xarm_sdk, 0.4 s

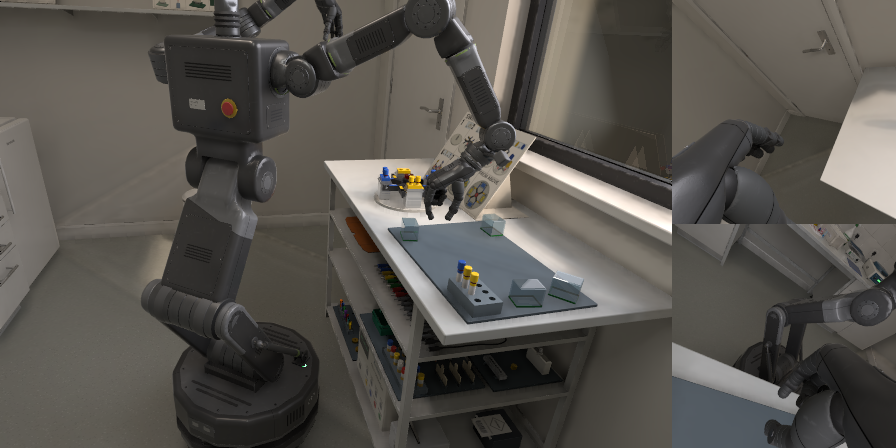R -21 -604 966, 0 1 -100, -41 91 1, 14, tips 15 27 124, 15 68 125, 6 44 74, -10 40 66, -21 39 60. L 499 -69 1339, 0 0 -100, -100 0 0, 96, tips 15 12 123, 21 -106 124, 4 -106 125, -13 -107 122, -28 -104 102. Base. Camera -1015 -755 1367, 84 36 -41, 41 -91 4
right.set_servo_cartesian([-21.5, -604.2, 966.3, 179.5, 0.5, -155.7])
right.set_gripper_position(124)
right.move_thumb(15.1, 26.6, 124.2)
right.move_index(15.5, 67.6, 125.4)
right.move_middle(6.5, 43.7, 74.4)
right.move_ring(-9.6, 39.9, 65.5)
right.move_little(-21.1, 38.9, 59.6)
left.set_servo_cartesian([498.7, -69.4, 1338.7, -179.9, -0.1, -90.0])
left.set_gripper_position(850)
left.move_thumb(15.1, 12.0, 123.1)
left.move_index(21.1, -105.7, 124.2)
left.move_middle(4.0, -106.2, 125.3)
left.move_ring(-12.5, -106.9, 121.5)
left.move_little(-28.1, -104.4, 102.2)
base.move(0.0, 0.0, 0.0)

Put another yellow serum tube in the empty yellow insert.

right.set_servo_cartesian([-124.6, -675.4, 951.9, 180.2, 0.1, -152.5])
right.set_gripper_position(122)
right.move_thumb(15.3, 26.4, 124.2)
right.move_index(15.4, 67.3, 125.4)
right.move_middle(6.4, 43.3, 74.0)
right.move_ring(-9.6, 39.8, 65.3)
right.move_little(-20.8, 38.9, 59.6)
left.set_servo_cartesian([498.5, -69.4, 1338.8, -179.9, -0.1, -90.0])
